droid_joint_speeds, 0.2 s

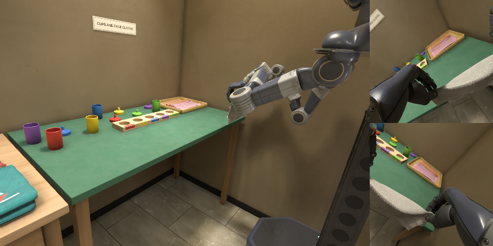R joints 19 26 -11 113 12 -92 -1, 520 -236 169, 17 4 -98, 99 0 17, 4, tips 15 35 125, 22 54 126, 4 55 125, -12 47 122, -28 49 110. L joints 8 62 -71 97 17 -94 70, 523 -35 171, 18 -4 -98, -98 0 -18, 3, tips 15 -36 125, 21 -54 126, 4 -54 126, -13 -48 122, -28 -50 110. Torso joints 574. Base. Camera 18 1061 417, 58 -75 -33, -77 -63 7

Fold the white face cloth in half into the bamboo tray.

[0.00, -0.14, -0.01, -0.08, -0.03, 0.16, -0.04, 1.00, 0.000, 0.000, 0.000, 0.000, 0.000, 0.000, 0.000, 0.000, 0.000, 0.000, 0.000, 0.000, 0.000, 0.000, 0.000, 0.00, -0.04, -0.01, -0.06, 0.00, 0.04, -0.01, 1.00, 0.000, 0.000, 0.000, 0.000, 0.000, 0.000, 0.000, 0.000, 0.000, 0.000, 0.000, 0.000, 0.000, 0.000, 0.000, 0.000, 0.000, 0.000, 0.00]
